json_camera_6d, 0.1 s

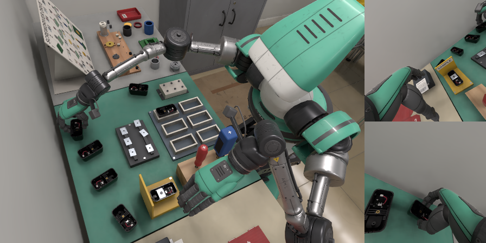R -384 21 887, -12 59 80, -96 14 -25, 36, tips 15 21 124, 23 72 126, 7 72 125, -10 40 64, -21 39 58. L 50 169 609, -11 60 80, 89 -31 35, 96, tips 15 12 123, 21 -106 124, 4 -106 125, -13 -107 122, -28 -104 102. Base. Camera 1584, 11 -59 -80
{"right": {"position": [-0.384, 0.021, 0.887], "rotation": [0.256, 0.799, -0.545, -0.959, 0.138, -0.247], "gripper": 0.036, "thumb": [0.015, 0.021, 0.124], "index": [0.023, 0.072, 0.126], "middle": [0.007, 0.072, 0.125], "ring": [-0.010, 0.040, 0.064], "little": [-0.021, 0.039, 0.058]}, "left": {"position": [0.050, 0.169, 0.609], "rotation": [-0.452, -0.742, 0.494, 0.885, -0.306, 0.351], "gripper": 0.096, "thumb": [0.015, 0.012, 0.123], "index": [0.021, -0.106, 0.124], "middle": [0.004, -0.106, 0.125], "ring": [-0.013, -0.107, 0.122], "little": [-0.028, -0.104, 0.102]}, "base": [0.000, 0.000, 0.000]}

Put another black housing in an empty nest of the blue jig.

{"right": {"position": [-0.384, 0.020, 0.886], "rotation": [0.255, 0.799, -0.545, -0.959, 0.138, -0.248], "gripper": 0.020, "thumb": [0.016, 0.037, 0.121], "index": [0.023, 0.063, 0.124], "middle": [0.006, 0.063, 0.123], "ring": [-0.010, 0.040, 0.062], "little": [-0.021, 0.039, 0.055]}, "left": {"position": [0.050, 0.169, 0.609], "rotation": [-0.452, -0.743, 0.494, 0.885, -0.306, 0.351], "gripper": 0.096, "thumb": [0.015, 0.012, 0.123], "index": [0.021, -0.106, 0.124], "middle": [0.004, -0.106, 0.125], "ring": [-0.013, -0.107, 0.122], "little": [-0.028, -0.104, 0.102]}, "base": [0.000, 0.000, 0.000]}
